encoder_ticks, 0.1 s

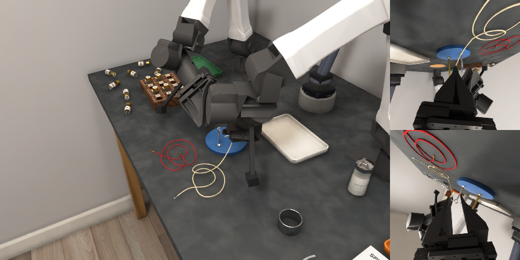R joints 26 13 123 11 34 -95, 376 -17 58, -9 88 -47, -69 -39 -61, 24. L joints 20 10 112 51 42 -97, 345 93 68, -18 -72 -67, 88 -42 22, 0. Camera 669 605 556, -32 -73 -60, -90 44 -6
2343,2193,3450,2170,2436,964,24,2277,2163,3319,2629,2530,941,0

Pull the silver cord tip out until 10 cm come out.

2359,2187,3460,2149,2445,985,24,2287,2122,3383,2554,2521,899,0
